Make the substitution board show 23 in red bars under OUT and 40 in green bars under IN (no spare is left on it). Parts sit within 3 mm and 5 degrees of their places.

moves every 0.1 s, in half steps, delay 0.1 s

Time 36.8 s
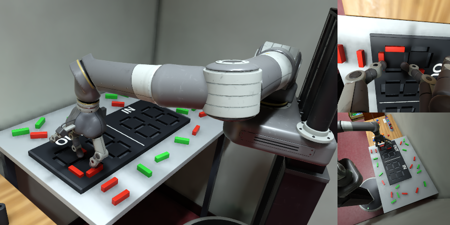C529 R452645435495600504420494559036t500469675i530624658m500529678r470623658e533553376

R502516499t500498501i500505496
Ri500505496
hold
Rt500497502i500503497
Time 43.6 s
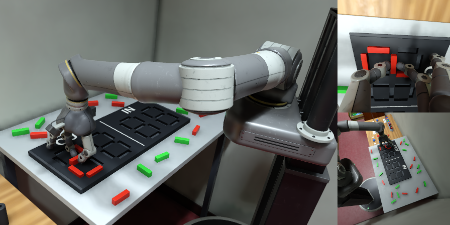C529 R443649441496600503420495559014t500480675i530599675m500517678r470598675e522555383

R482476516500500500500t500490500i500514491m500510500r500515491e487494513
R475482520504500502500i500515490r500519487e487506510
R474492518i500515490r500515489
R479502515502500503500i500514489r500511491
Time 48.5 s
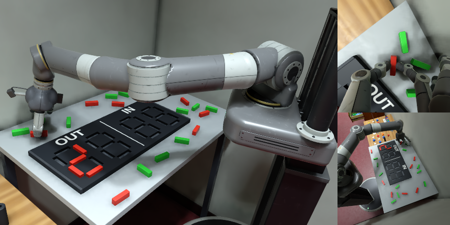C529 R400651475482598501473494596010t500481676i530615665m500515678r470615665e494570421

R511460491497494499500i500492505r500492505
R522466482497484499500i500492505r500492505
R534470475500476500500i500492505e514474466
R543474467499470498500i500492505r500494503
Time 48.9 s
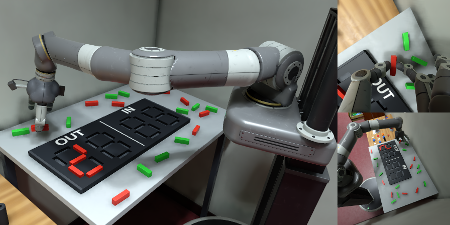C529 R403643472481598498466495594010t500481676i530605671m500515678r470606671e495564418

R549482461499466498500i500493504r500495503
R551494462499464498500
R552502459499464498500r500495502
R550504460498464497500r500498501e526476465
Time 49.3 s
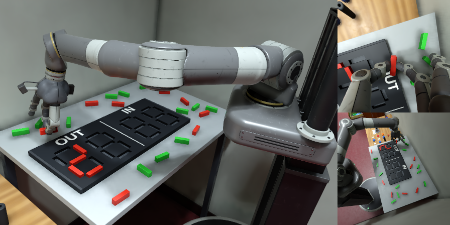C529 R414640464482598493443496582010t500481676i530598675m500515678r470601674e500557408

R549510461500466496500
R543518467500470496500r500497501
R534520475499476498500i500499500r500498501
R524516481499482498500
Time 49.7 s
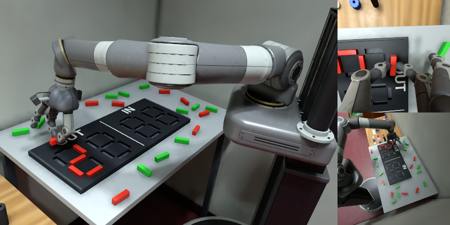C529 R424643456486598489424497565010t500481676i530597676m500515678r470597676e506552401

R514510489499490498500r500498500
R506506494499496498500i500498500r500498500
R503504498
hold
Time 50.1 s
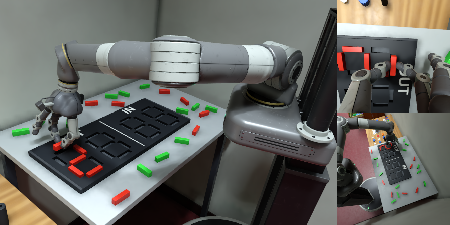C529 R427645453488598487420498560010t500481676i530595676m500515678r470594676e507551400

R500500500
hold
hold
hold
R502506499501498502500
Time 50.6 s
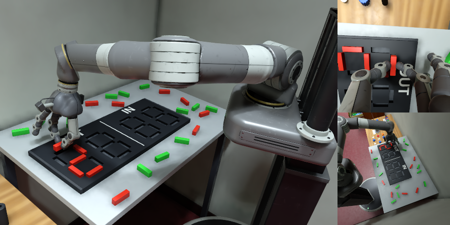C529 R427646453488598487420498560010t500481676i530594676m500515678r470595676e507551400

R502514499504498502500
R502514499
R500510500e501510497
R500508500e501510497
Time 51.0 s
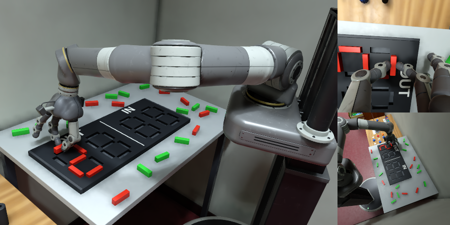C529 R427648453487599489419496559010t500481676i530594676m500515678r470595676e508552399

R500506500e497508502
R500506500e498506501
R501506502
R501506502
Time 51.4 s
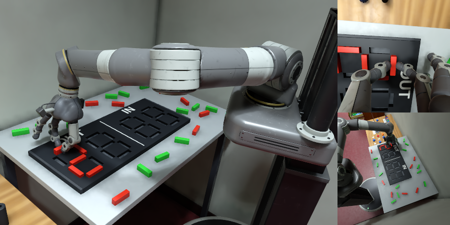C529 R427649453487598488419496559010t500481675i530594676m500515678r470595676e507554398

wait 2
R500502500t500506498m500491497
R500500500t500500501m500499500
R500498500t500498500m500501500
R498494501t500497500m500502500
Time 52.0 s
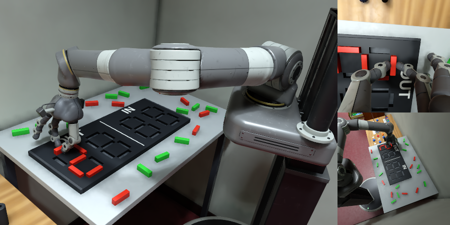C529 R427649453487598489419496559012t500480676i530594676m500516678r470595676e507554398

R496484505505500497500t500496499m500503499
R489474509510500494500t500492499i500509496m500509499r500509496
R481474514514502492500t500489500i500516492m500512500r500516491
R474480518515502493500t500492500i500521488r500517491
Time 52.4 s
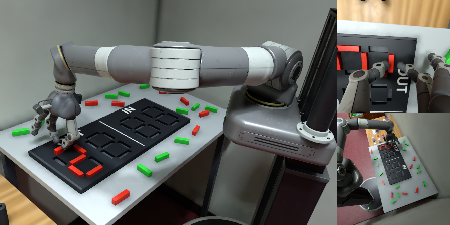C529 R425645454490599494419496559022t500475675i530598674m500521678r470598674e507553399

R473492517516500495500i500519487r500516490
R480502513514500496500i500514490r500513491
R490510506508500498500i500510492r500512491
R498516501i500506495e499522498
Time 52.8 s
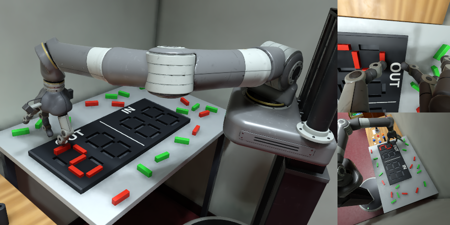C529 R420644458494600504420493559036t500469676i530620661m500529678r470617663e505557401

R503518498r500505496
R503518498
R502516499t500499501i500501499
hold
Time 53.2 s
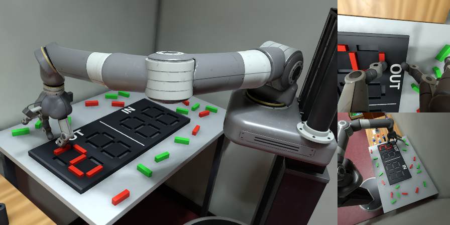C529 R421647458494600504420493559035t500470675i530624657m500529678r470624657e505560401

Rt500498502
Rt500497502
R500506500
R500496500
R503482498t500496501
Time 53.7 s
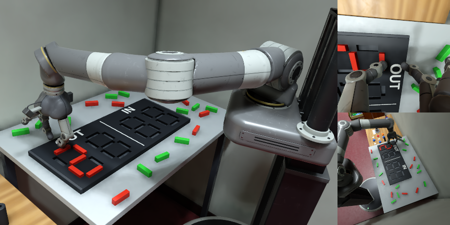C529 R421647458495600504420493559035t500470676i530624657m500529678r470624657e505560401

R518472487t500498500
R534472472500502500500t500500499
R553482456e542482451
R567492445500502500500e559492436
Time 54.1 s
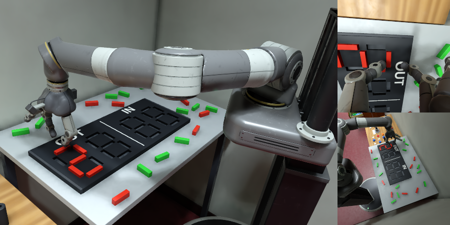C529 R426642454494600504420493560038t500468676i530625657m500529678r470624657e509556397

R576496437499504498500t500501500
R580498435
R581500437501502497500e577490441
R581502434501504497500e582496443
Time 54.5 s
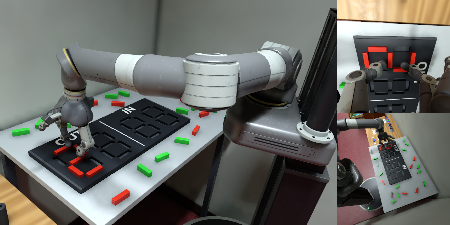C529 R443641440494600504421493561037t500469676i530625657m500529678r470624657e523553382

R582500431e584494449
R581500434499504498500e587496454
R580502435e588496460
R580504435498502497500e589500465
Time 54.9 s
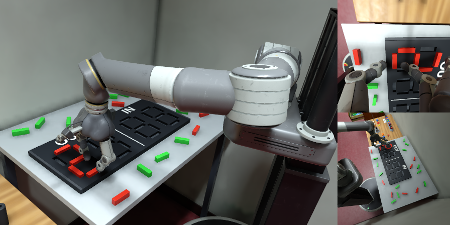C529 R461641425494600504423493564037t500469676i530625657m500529678r470624657e543552370

R577510439500502496500
R569518444501504497500
R553522456
R538520470499502498500
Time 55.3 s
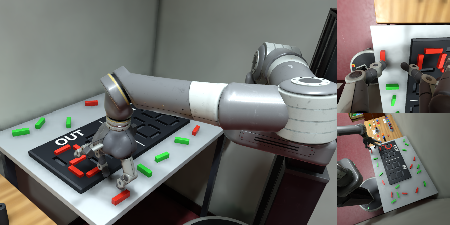C529 R477644412495600504424493565037t500469676i530624657m500529678r470624657e563553363

R522514482
R511508491
hold
hold
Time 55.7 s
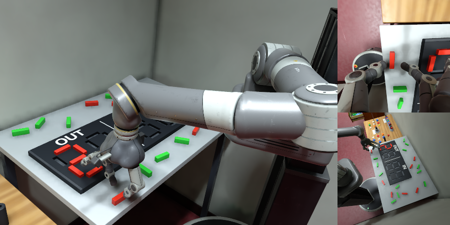C529 R481647409495600504425494566037t500469676i530624657m500529678r470624657e570555362

hold
R502512499t500505500m500495500e496514500
R502524499499498498500e493522500
R501526502t500505500m500495500
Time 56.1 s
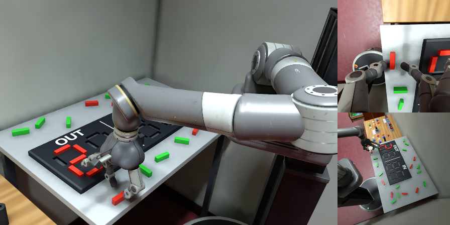C529 R481648408496600504425495565033t500471676i530625657m500527678r470624657e570556362

R501522502t500505500m500495500
R500514500t500505500m500495500
R500508500t500505500m500495500
R500504500t500505500m500495500
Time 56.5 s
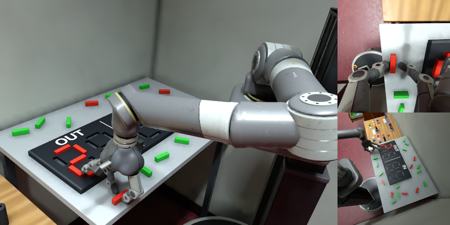C529 R481653408496600503424495565022t500476676i530625657m500521678r470624657e569559362

Rt500505500m500495500
Rt500505500m500495500
Rt500505500m500495500
Rt500502499i500500501m500496498
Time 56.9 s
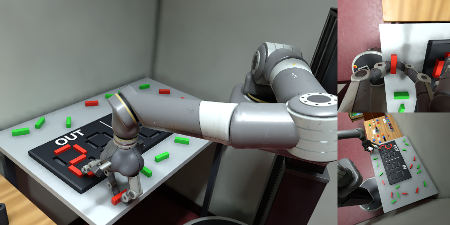C529 R482653408496600503424495565013t500481676i530625657m500517679r470624657e569560362

Rt500506497i500496504m500489495r500497502
Rt500510495i500493506m500483492r500493506
R501496502t500511495i500493506r500492507
R501488502t500511496i500492506m500483493r500492506
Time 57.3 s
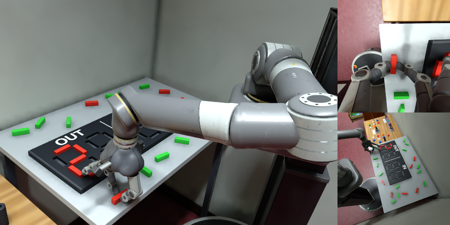C529 R482653408496600503424495565011t500482675i530620661m500515678r470620661e569560362

R500474500i500492506r500492506
R499462503i500492506r500492506
R497460518i500492505r500492505
R497464537499498498500i500492505r500492505
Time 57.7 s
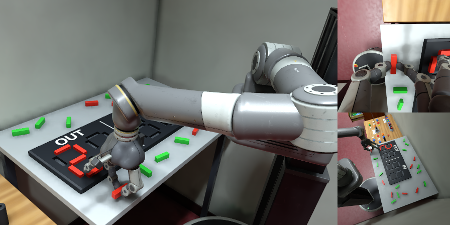C529 R481647409496600503424495565010t500482675i530612667m500515678r470612668e569555362

R494470560i500492505r500496502e462472511
R493476577499496498500i500492505r500495503e450478514
R494486586i500492504r500495503
R491496590499496498500
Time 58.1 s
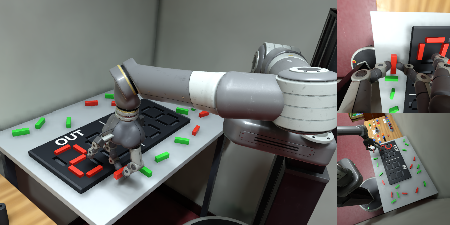C529 R480640423497600502423496563010t500482675i530602673m500515678r470604672e561549364

R493502591499496498500
R493504591500496500500i500496501e427490533
R494508586500496500500e429500534
R493516577502496499500
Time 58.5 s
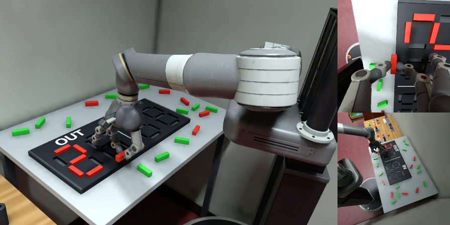C529 R479641443498600501421498561010t500482675i530596675m500515678r470601674e545544371

R494518560
R497518542500498500500
R500512526
R499506514
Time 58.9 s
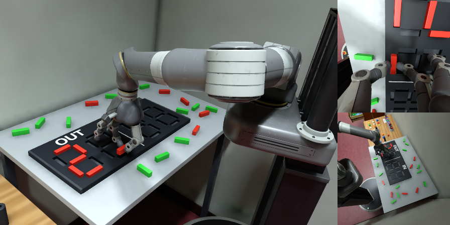C529 R478645455498600501419498559010t500482675i530594676m500515678r470601674e533545377

hold
R500502500
hold
hold
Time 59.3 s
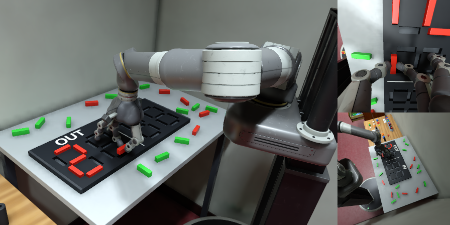C529 R477646456498600501419498559010t500482675i530594676m500515678r470601674e531545378

hold
R502506499
R502512499
R502512499
R500508500
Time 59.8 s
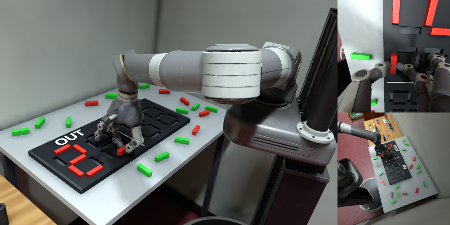C529 R478647456498600501419498559010t500482675i530594676m500515678r470601674e531546378

R500508500
R500508500
R501508502
R501506502e499512498
